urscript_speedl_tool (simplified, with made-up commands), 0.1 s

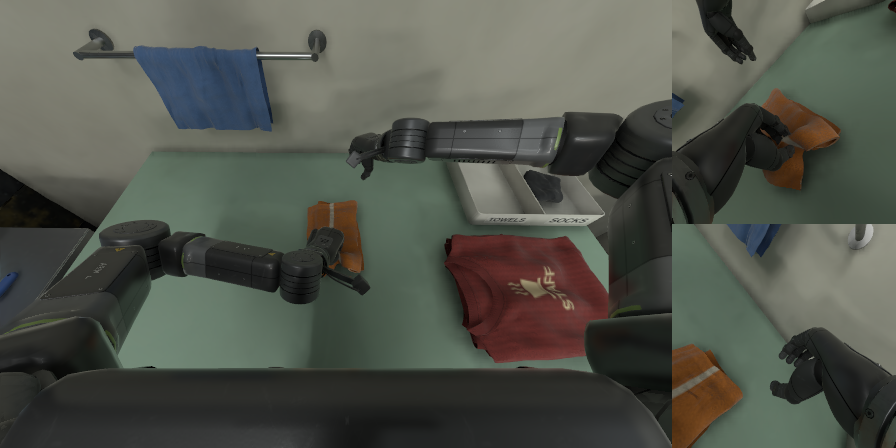R 65 437 473, -7 98 16, -41 -18 90, 38, tips 15 20 124, 21 73 126, 4 73 125, -13 74 122, -28 76 110. L -5 539 259, 5 99 16, -29 17 -94, 7, tips 18 -39 123, 22 -62 126, 5 -60 125, -12 -55 122, -28 -55 110. Base. Head 0 54. Camera 575, 0 84 55, 100 0 0

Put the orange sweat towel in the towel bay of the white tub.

right: speedl(in_tool([0.000, 0.000, 0.000, 0.00, 0.00, 0.00]), a=5)
right: rq_move(153)
right: set_thumb([0.000, 0.000, 0.000])
right: set_index([0.000, 0.000, 0.000])
right: set_middle([0.000, 0.000, 0.000])
right: set_ring([0.000, 0.000, 0.000])
right: set_little([0.000, 0.000, 0.000])
left: speedl(in_tool([0.010, 0.031, 0.017, -0.19, -0.02, -0.02]), a=5)
left: rq_move(255)
left: set_thumb([0.000, 0.000, 0.000])
left: set_index([0.000, 0.000, 0.000])
left: set_middle([0.000, 0.000, 0.000])
left: set_ring([0.000, 0.000, 0.000])
left: set_little([0.000, 0.000, 0.000])
set_base([0.000, 0.000, 0.00])
set_head([0.00, 0.00])
